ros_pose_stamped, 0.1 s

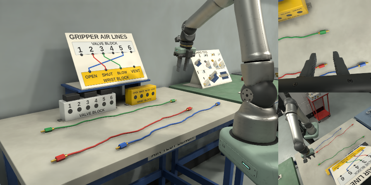R 149 -485 1084, 6 -19 -98, -94 -34 0, 36. Base. Camera 594 714 1262, -17 -96 -24, -99 17 0
pose: {position: {x: 0.1488, y: -0.4845, z: 1.0837}, orientation: {x: 0.814, y: -0.572, z: 0.080, w: 0.058}}
gripper: {position: 0.0364}
base: {forward: 0.0000, left: 0.0000, turn_left: 0.000}

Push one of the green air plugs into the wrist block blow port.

pose: {position: {x: 0.1540, y: -0.4918, z: 1.0692}, orientation: {x: 0.765, y: -0.634, z: 0.088, w: 0.070}}
base: {forward: -0.0003, left: -0.0001, turn_left: 0.000}
